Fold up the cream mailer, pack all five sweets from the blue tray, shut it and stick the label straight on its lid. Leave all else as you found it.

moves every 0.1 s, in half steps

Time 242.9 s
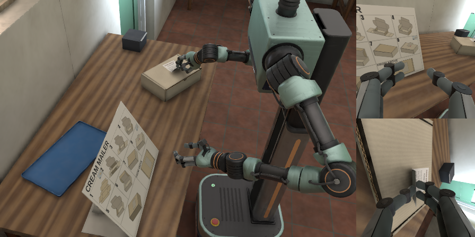C544 R517760614450573548448431551000t500492646i512509647m488507647e626723591 L518746462426537556560500580044t500531645i512470646m488470647e624690396

R488506510456500454500t500496499i500503499m500504499
R489508508454500451500t500491500i500508500m500508500
R492510507454500451500t500480500i500515500m500515500
R494512508454500451500t500478500i500512500
R495512509454500451500t500483499i500507500
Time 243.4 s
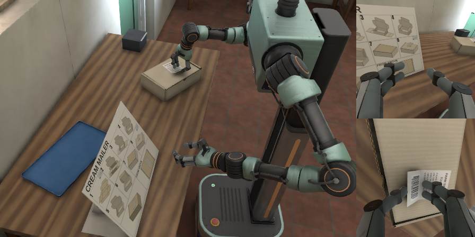C544 R515763615488598512429483568030t500474645i512522646m488521647e602716623 L517746462426538556560500580044t500531645i512470646m488470647e624690396

R496508507454500453500t500490499
R499508502467500469500
R501510498t500498501
R504508497497500496500t500504501
Rt500500501i500499500m500498500
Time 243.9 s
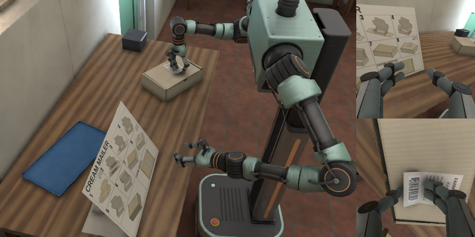C544 R515765615507600494428509569037t500469645i512523646m488524646e590714626 L517746462426538556560500580044t500531645i512470646m488470647e624690396

Rt500506499i500494499m500493499
Rt500511497i500491497m500490497
Rt500498500i500491498m500491498
Rt500486502i500497499m500497499
Rt500486502i500497499m500497499
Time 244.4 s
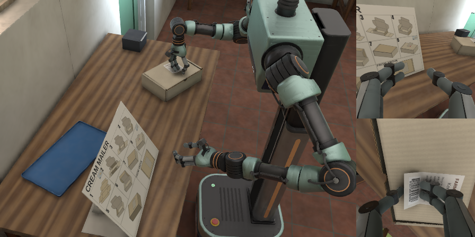C544 R515765615507600494428509569032t500466646i512516644m488514644e590714626 L517746462426538556560500580044t500531645i512470646m488470647e624690396

Rt500486501
Rt500488500
Ri500498500m500499500
hold
hold
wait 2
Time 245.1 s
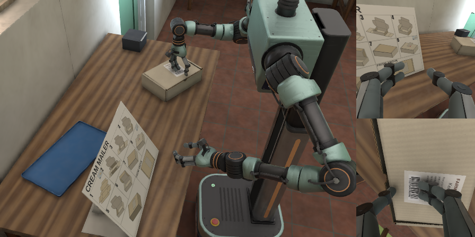C544 R515766615507600494428509569043t500452646i512513644m488512643e590714626 L517746462426538556560500580044t500531645i512470646m488470647e624690395

R514500487
R527502474
R535502469500502500500
R531502471
R521502482
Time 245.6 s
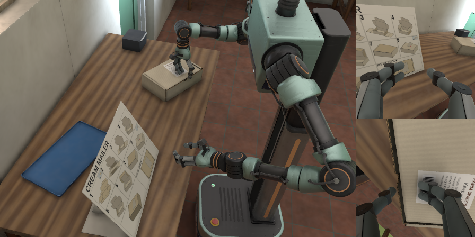C544 R521766609507600494429509570043t500452646i512512643m488512643e595715625 L517746462426538556560500580044t500531645i512470646m488470647e624690396

hold
hold
hold
R485500515
R470500532
